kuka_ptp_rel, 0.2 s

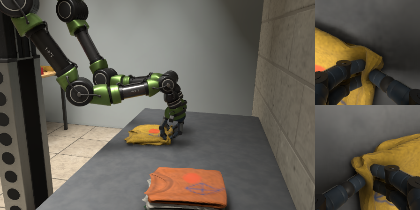R joints -18 24 75 -8 -74 -157, 600 -46 829, -25 5 -97, -97 5 25, 5, tips 0 -10 144, 12 11 146, -12 12 146. L joints -15 23 77 -7 -74 -160, 603 77 829, -24 -5 -97, 97 5 -24, 3, tips 0 10 143, 12 -10 146, -12 -11 146. Torso joints 633. Base. Camera 677 -1136 1268, -11 96 -26, 99 12 1

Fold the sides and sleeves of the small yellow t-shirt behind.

R: PTP_REL {A1 -0.11, A2 -0.52, A3 0.60, A4 -0.59, A5 1.32, A6 0.22}
R: GRIP(17.8)
R: SET_thumb({thumb_x 0.0, thumb_y -8.6, thumb_z 2.3})
R: SET_index({index_x 0.0, index_y 7.4, index_z 2.0})
R: SET_middle({middle_x 0.0, middle_y 7.3, middle_z 1.9})
L: PTP_REL {A1 -0.18, A2 -0.68, A3 0.87, A4 -0.76, A5 1.42, A6 0.26}
L: GRIP(17.8)
L: SET_thumb({thumb_x 0.0, thumb_y 8.3, thumb_z 2.1})
L: SET_index({index_x 0.0, index_y -7.0, index_z 1.7})
L: SET_middle({middle_x 0.0, middle_y -7.1, middle_z 1.5})
